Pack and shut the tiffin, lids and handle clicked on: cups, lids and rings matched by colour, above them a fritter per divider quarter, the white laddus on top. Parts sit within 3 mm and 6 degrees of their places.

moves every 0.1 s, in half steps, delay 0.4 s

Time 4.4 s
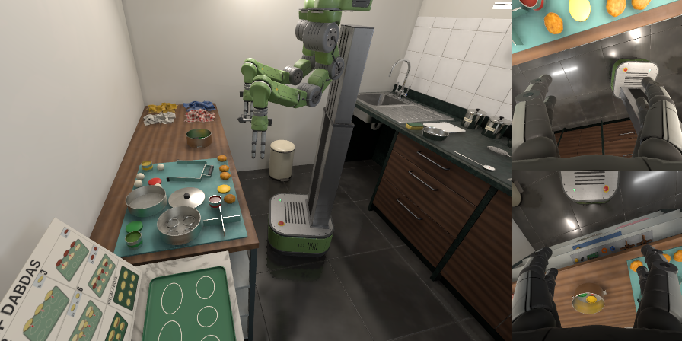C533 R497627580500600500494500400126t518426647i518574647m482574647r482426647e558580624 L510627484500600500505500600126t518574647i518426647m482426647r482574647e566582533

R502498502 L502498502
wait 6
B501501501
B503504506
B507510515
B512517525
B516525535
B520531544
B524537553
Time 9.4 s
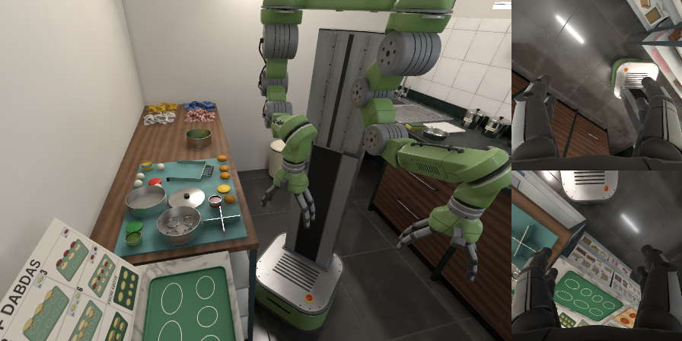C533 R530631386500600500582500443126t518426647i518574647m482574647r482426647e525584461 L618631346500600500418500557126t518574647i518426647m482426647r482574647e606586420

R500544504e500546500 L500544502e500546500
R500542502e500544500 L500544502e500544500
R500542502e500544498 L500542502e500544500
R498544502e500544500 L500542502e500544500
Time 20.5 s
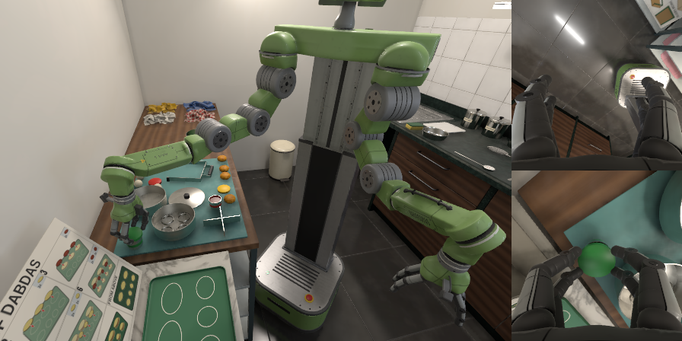C533 R404663391489599503526500596042t518471648i518529647m482530646r482470647e470593439 L620660336500600500418500557126t518574647i518426647m482426647r482574647e608614411

R496506502496500486500
R500508502496500484500
R500506502494500487500
hold
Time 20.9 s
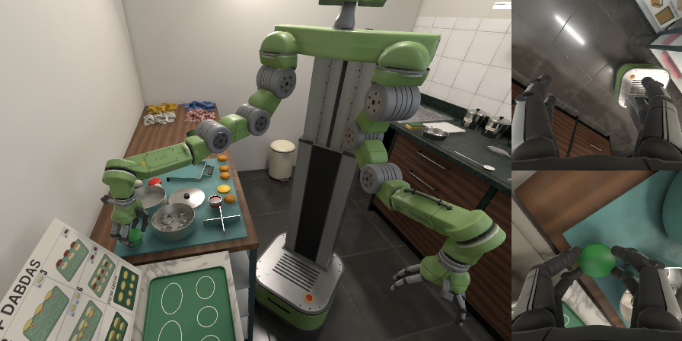C533 R403665392491600503527500596042t518471648i518529647m482530646r482470647e468592438 L620660336500600500418500557126t518574647i518426647m482426647r482574647e608614411

hold
hold
Rt500480500i500518501m500517500r500483500
Rt500468498i500520501m500519500r500481500
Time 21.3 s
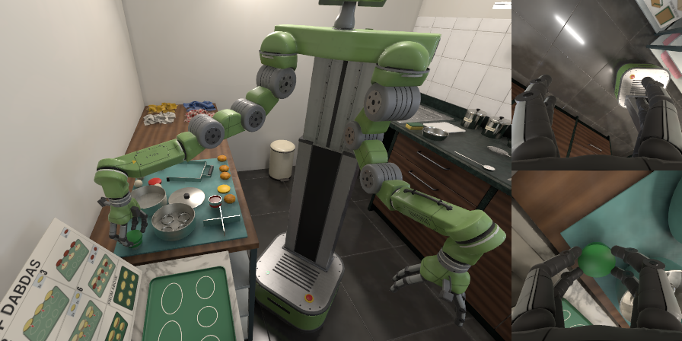C533 R402666392500600500527500596042t518471647i518529647m482530646r482470647e463588438 L620660336500600500418500557126t518574647i518426647m482426647r482574647e608614411

Rt500468497i500520500m500520500r500480500
Rt500477496i500520498m500510499r500490499
Rt500494500i500515499m500500499r500500499
Rt500503501i500509499m500496500r500505499
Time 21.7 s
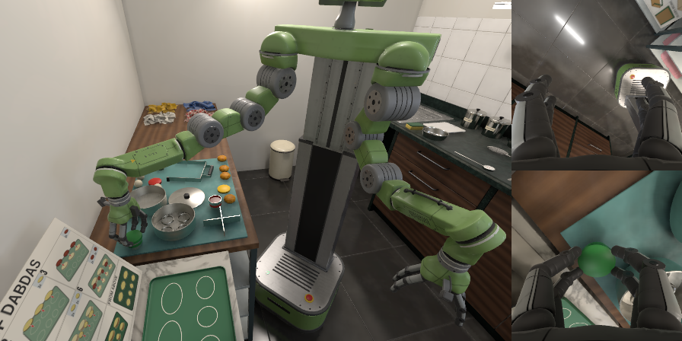C533 R402666392500600500526500596070t518454648i518540648m482540647r482460648e463588438 L620660336500600500418500557126t518574647i518426647m482426647r482574647e608614411

R502498502500500498500t500506502m500495501r500505500
R502498502t500504501
R502498504500500500500m500498500
Rt500501500
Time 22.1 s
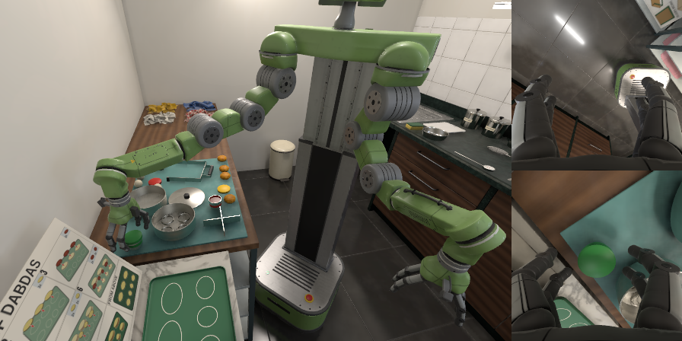C533 R402666392500600500526500596108t518435645i518559647m482548646r482452647e463588438 L620660336500600500418500557126t518574647i518426647m482426647r482574647e608614411

hold
hold
R496506502506500519500i500499500
R492514503511500539500
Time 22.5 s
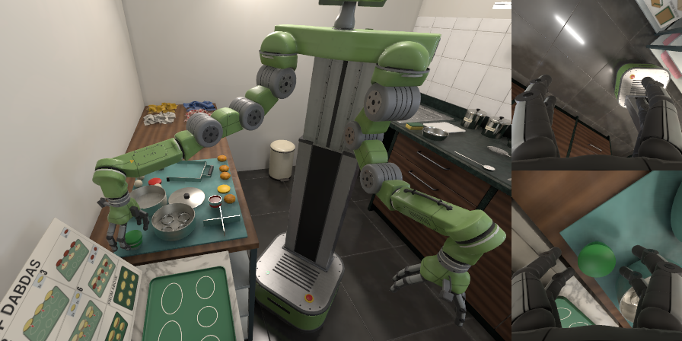C533 R402666392500600500526500596104t518440647i518560646m482544647r482455647e463588438 L620660336500600500418500557126t518574647i518426647m482426647r482574647e608614411

R495516505511500543500
R495510505511500537500
R496506502507500525500
R496504502504500516500
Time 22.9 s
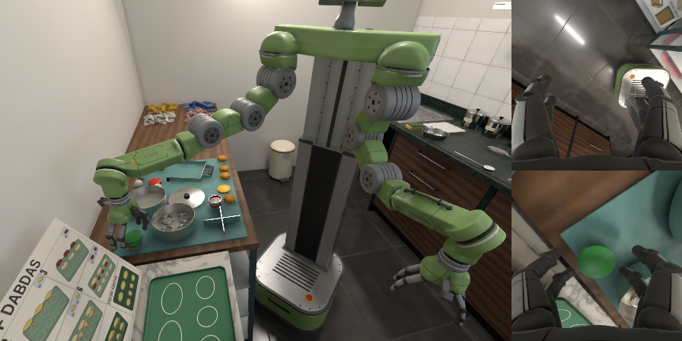C533 R401667392491600503526500596102t518441647i518559646m482544647r482456647e468594438 L620660337500600500418500557126t518574647i518426647m482426647r482574647e608614411

R498504502501500510500
R498502502501500506500
R500500502
hold
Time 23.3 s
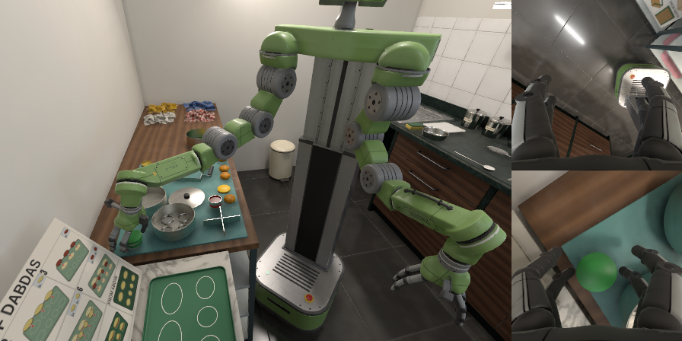C533 R399669393468594509527500596102t518441647i518559646m482544647r482456647e476601439 L620660336500600500418500557126t518574647i518426647m482426647r482574647e608614411

hold
hold
Rm500484500r500516500
hold
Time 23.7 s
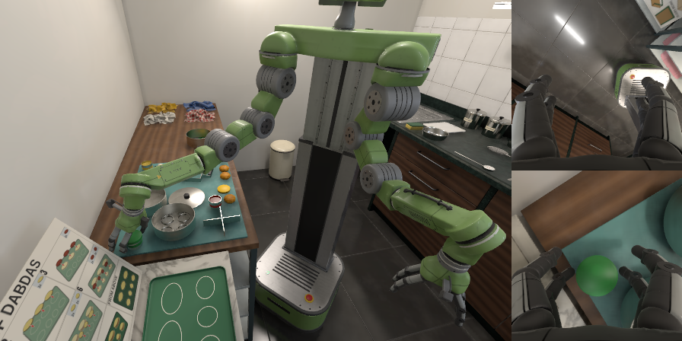C533 R399670393465593509527500596102t518441647i518559646m482544647r482456647e477602439 L620660336500600500418500557126t518574647i518426647m482426647r482574647e608614411

Rm500485500r500515500
hold
Rm500491499r500510499
Rm500487498r500514497
Rm500483497r500518496
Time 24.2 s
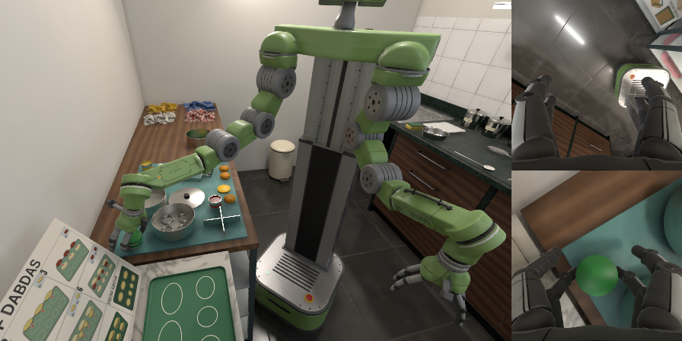C533 R399670393466593509527500596102t518441647i518559646m482531647r482468647e477602439 L620660336500600500418500557126t518574647i518426647m482426647r482574647e608614411

Rm500482496r500519495
Rm500481495
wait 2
R500474504500502500500
R501448510500504500500
R504426530500508500500
R507422558500514500500
R511436591500518500500e520514546
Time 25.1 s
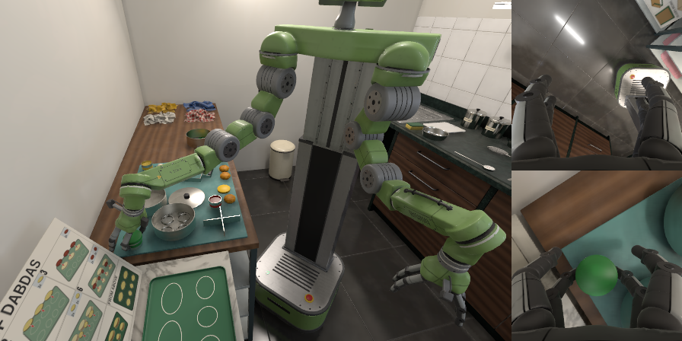C533 R399667393466593510527500596102t518441647i518559646m482530647r482469647e477602439 L620660336500600500418500557126t518574647i518426647m482426647r482574647e608614411

R512462615502522500500e523526560 Le500504496
R513484627502524500500
R514492631502524500500
R514496633502526498500
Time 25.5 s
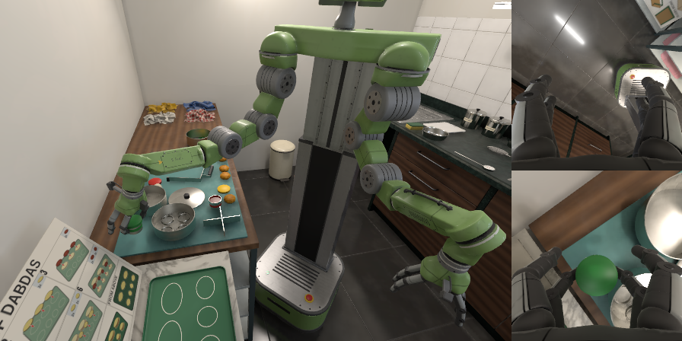C533 R400654404466593512535501594102t518441647i518559646m482530647r482469647e480602446 L620660336500600500418500557126t518574647i518426647m482426647r482574647e608614411

R514496633502528498500
R514496631502530500500
R514498633502530500500
R516498633502530500500
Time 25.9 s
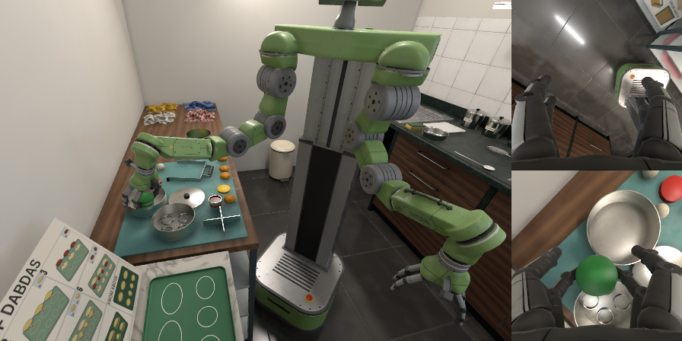C533 R403652434470593518553501585102t518441647i518559646m482530647r482469647e487608460 L620660337500600500418500557126t518574647i518426647m482426647r482574647e608614411

R516496633502532498500
R516496633502532498500
R514496633502532500500
R516496633502532500500
